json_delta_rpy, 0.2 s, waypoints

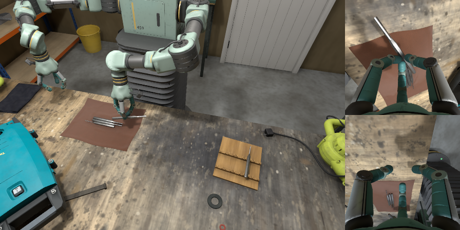R 429 -364 112, 0 0 -100, -88 48 0, 48, tips 0 -32 147, 28 16 146, -28 16 146. L 475 7 70, 30 11 -95, 89 33 32, 6, tips 0 14 146, 8 -7 145, -7 -6 145. Base. Camera 1035 388 787, -64 -18 -74, -28 96 1

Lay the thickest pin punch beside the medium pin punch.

{"right": {"position": {"x": 0.0, "y": 0.3, "z": 0.2}, "thumb": {"thumb_x": 0.0, "thumb_y": -0.7, "thumb_z": -0.1}, "index": {"index_x": 0.3, "index_y": 0.3, "index_z": 0.1}, "middle": {"middle_x": -0.3, "middle_y": 0.3, "middle_z": 0.1}}, "left": {"position": {"x": -8.7, "y": -68.4, "z": -12.1}, "rotation": {"roll": 1.2, "pitch": -2.7, "yaw": -11.0}, "grip": 0.00, "thumb": {"thumb_x": 0.0, "thumb_y": -5.6, "thumb_z": -2.5}, "index": {"index_x": -2.4, "index_y": 3.3, "index_z": -1.8}, "middle": {"middle_x": 2.4, "middle_y": 3.9, "middle_z": -1.9}}}
